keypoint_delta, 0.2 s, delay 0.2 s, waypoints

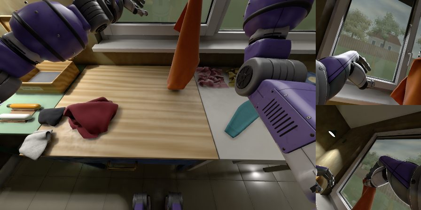R 124 -17 557, -64 50 58, -37 -86 34, 0, tips 13 39 125, 20 51 126, 4 53 127, -12 45 120. L -60 98 567, 76 40 51, 29 49 -82, 32, tips 15 -24 125, 21 -70 125, 4 -70 126, -13 -70 122. Base. Head 0 53. Camera 1294, 0 79 61, 100 0 0

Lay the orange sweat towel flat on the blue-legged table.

R500500500502504498498496501t503523491i499489495m501493497r500501501 L526526512515480490501496502t500500500i500500500m500500500r500500500 B500500500 E500497
